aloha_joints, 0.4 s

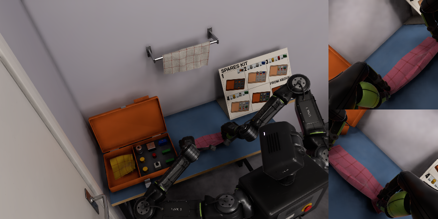R joints 119 22 -112 131 56 -78 113, 418 -30 42, 19 1 -98, 98 6 19, 0, tips 15 40 124, 21 52 126, 4 51 125, -13 47 122, -27 49 109. L joints 74 60 -66 134 53 -72 54, 446 159 43, 19 -7 -98, -92 33 -20, 0, tips 15 -38 125, 22 -50 126, 4 -49 125, -12 -47 122, -28 -49 109. Torso joints 230. Base. Camera -305 486 1152, 69 -21 -69, -42 -89 -15
[1.291, 1.052, -1.151, 2.332, 0.920, -1.260, 0.948, 0.00, 0.015, -0.038, 0.125, 0.022, -0.050, 0.126, 0.004, -0.049, 0.125, -0.012, -0.047, 0.122, -0.028, -0.049, 0.109, 2.085, 0.390, -1.954, 2.284, 0.985, -1.369, 1.965, 0.00, 0.015, 0.040, 0.124, 0.021, 0.052, 0.126, 0.004, 0.051, 0.125, -0.013, 0.047, 0.122, -0.027, 0.049, 0.109, 0.230, 0.000, 0.000, 0.000]

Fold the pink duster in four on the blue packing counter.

[1.208, 1.108, -1.172, 2.422, 0.783, -1.214, 1.012, 0.00, 0.017, -0.055, 0.119, 0.020, -0.040, 0.121, 0.004, -0.045, 0.123, -0.012, -0.047, 0.122, -0.028, -0.050, 0.109, 2.045, 0.336, -1.979, 2.352, 0.896, -1.452, 2.087, 0.00, 0.016, 0.054, 0.119, 0.020, 0.042, 0.122, 0.004, 0.048, 0.123, -0.013, 0.047, 0.122, -0.027, 0.049, 0.109, 0.230, 0.000, 0.000, 0.000]
